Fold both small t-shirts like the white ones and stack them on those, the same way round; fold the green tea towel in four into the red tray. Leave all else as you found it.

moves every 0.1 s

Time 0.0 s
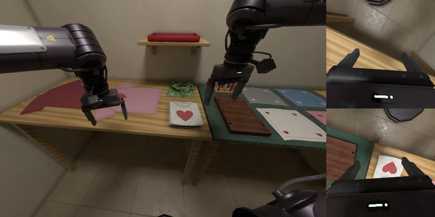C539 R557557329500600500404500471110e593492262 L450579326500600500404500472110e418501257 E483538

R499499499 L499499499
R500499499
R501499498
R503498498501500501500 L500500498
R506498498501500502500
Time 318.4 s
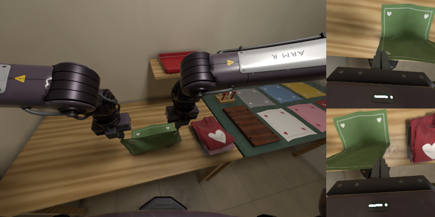C545 R520600316497599512598500520002e589509284 L461600304497599513598500521001e397509267 E500545

R505520480492499498500 L504519480492500498500
R505517482494500498500 L503517482494500499500
R504514485495500499500 L503514485495500499500
R503511489496500499500 L503511488
R502508492 L502508492498500500500
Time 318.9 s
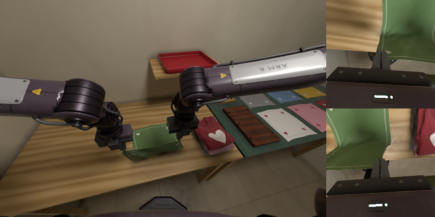C545 R521608309500600502598500521002e589513287 L462608296499600503598500521001e397513271 E500545

R501504495499500500500 L501504495
hold
R501499499 L500499499
hold
L500499499
hold
R501499497 L501499497499500500500
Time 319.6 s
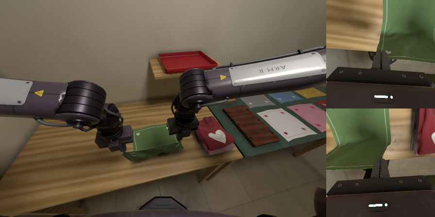C545 R522609308499600502598500520002e589514287 L462609296499600502598500521001e397513271 E500545

R502498492497500499500 L502498492497500499500
R504498486495500499500 L504498485495500499500
R506499479492500498500e501499499 L505499478492500499500
R507501478491500498500e500499499 L506501478491500499500
R505504486494500498500e499502502 L505504487494500499500
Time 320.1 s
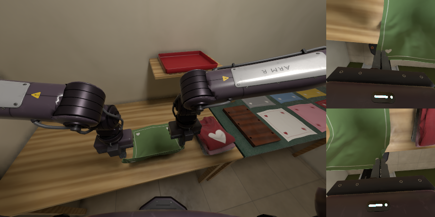C545 R523608300502600491598500520002e590514287 L464608288501600491598500521001e397514272 E500545

R503508498497500499500 L502508498497500499500
R500512511500500500500 L498512511500500500500
R498513519502500500500 L497513519
R497512521502500500500 L497512521502500501500
R497510520502499501500 L497510520
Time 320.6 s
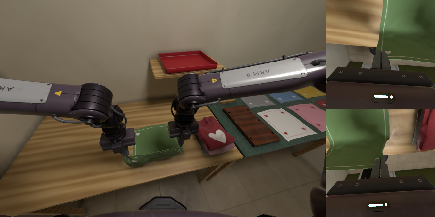C545 R523614306502599490598500520002e587517290 L464615294502599490598500521001e398517276 E500545

R497509520 L497508519
R497508520502500500500 L497508519502500500500
R497508520 L497508520
R497508520 L496508521
R497508520501500501500 L496508520501500501500
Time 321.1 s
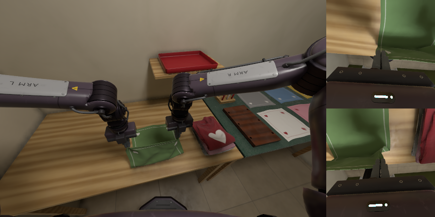C545 R521620318502600492598500521002e582520294 L462620306502600492598500521001e401519280 E500545

R498509520502500501500 L497509519502500501500
R498511519e487505506 L497510519e503512510
R497511518502500500500 L497511518
R496511518 L496512518501500500500
R497512518 L496512518502501501500
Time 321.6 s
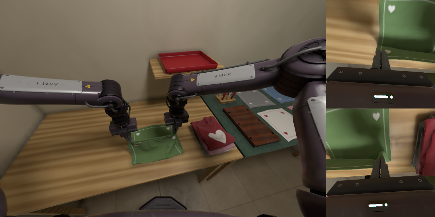C545 R519626329501600494598500520002e576523297 L460626317501600494598500521001e403524284 E500545

R498513518502500500500 L497512518502500501500e504513510
R498514517 L498513517e502518510
R497514516 L497514516501500500500
R497514515501500501500 L497515515502500500500
R498514515502500501500 L497515515502500501500
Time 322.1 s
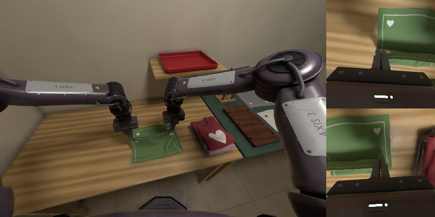C545 R517634339501600496598500520002e570529300 L458634326501600496598500521001e405531288 E500545

R498516513 L498516513502500501500
R499517513502500500500 L498517512
R498517512503500500500 L497517511502500500500
R498515509 L498515510
R499512507 L498512507502500501500
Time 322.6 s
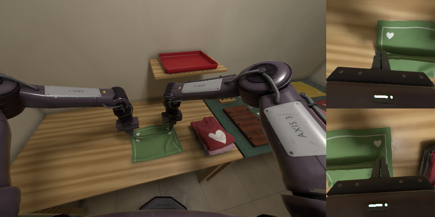C545 R516643346501600499598500520002e564536302 L457643333500600499598500521001e408536292 E500545

R500509504501499501500 L499509505
R501506502 L500506502
R502503500501500500500
hold
L500499499
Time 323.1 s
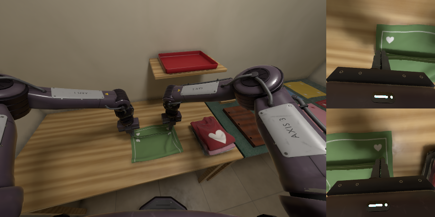C545 R515647348500600500598500521002e563539303 L456647335500600500598500521001e409537293 E500545

hold
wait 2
R502499500 L501499499
hold
L501499498
hold
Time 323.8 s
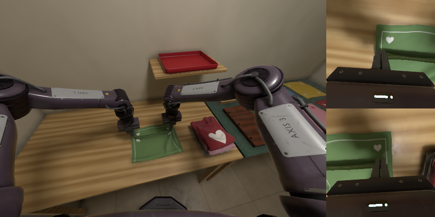C545 R516647348500600500598500521002e563538303 L457647335500600500598500521001e409537293 E500545

hold
R500500503501500500500 L500500503501500500500
R500501507502500500500 L499501508502500501500
R499503512503500501500 L498503512503500501500
R498505516504500501500e496514502 L497505515504501501500
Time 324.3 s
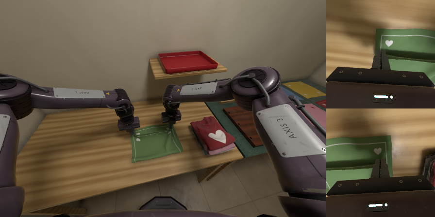C545 R515647352499600503598500520002e562540303 L456647339499600503598500521001e410538294 E500545

R498507516505500501500e498518502 L496507516505501501500
R499509515505500501500e497517502 L497508516505500501500
R499509514505500501500e495513501 L497509514505500502500e504513505
R499510513506500501500 L497510513506500502500e499518502
R499510511505500501500 L497510510505500501500e500517502
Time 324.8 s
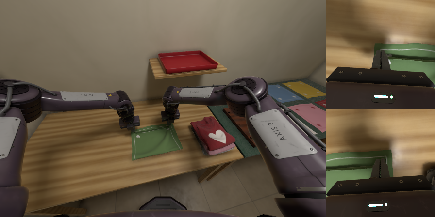C545 R514652360497599512598500520002e561547304 L454653348497599512598500520001e411544295 E500545

R499508509504500501500 L498508509504500501500e501514502
R499506507504500501500 L499506506503500501500e502511502
R499505504 L499505503502500501500e501510501
Le501507501
R501501499
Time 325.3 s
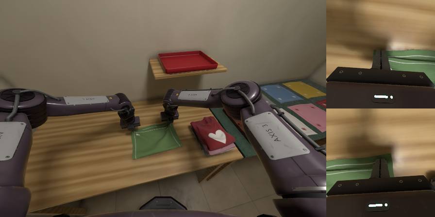C545 R513656364496599517598500520002e560550304 L453656351496599517598500520001e410549295 E500545

hold
hold
R501499499
hold
R501499499501500500500 L500500499501500500500
R502500501502500500500 L500500500502500500500
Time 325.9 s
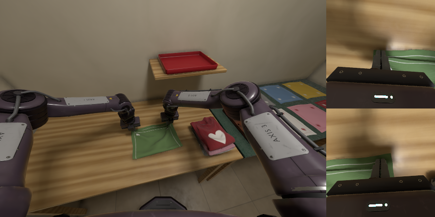C545 R513657364496598517598500520002e560550304 L453657351497598517598500520001e410550295 E500545

R502500503502499500528 L500500500502500501529
L500499500
hold
hold
hold
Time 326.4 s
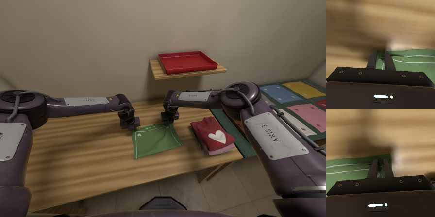C545 R513657365496598518598500521015e560550304 L453657352496598519598500521019e410550295 E500545

L501499499
R501498499500500500510 L501499499500500500510
hold
R502499501501500501500 L501498501501500500500
R502498503503500501500 L500497503502500500500
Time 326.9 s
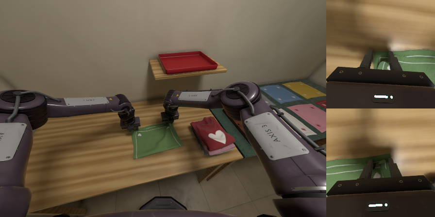C545 R514657366496598519598500521040e560550304 L453657352496598519598500521040e410550295 E500545

R502494504504500501500 L499494505504500501500
R501487504505500501500 L499488505506500502500
R501482502506500501500 L500482503506500501500
R500477497505500501500 L501476498505500501500
R500477493503500501500 L501476495503500501500
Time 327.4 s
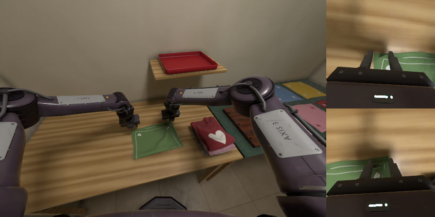C545 R514650367494596528598500521040e566545303 L453650354494596528598500520040e407546292 E500545

R501486495 L501486496
R501496498
L501500500
hold
hold
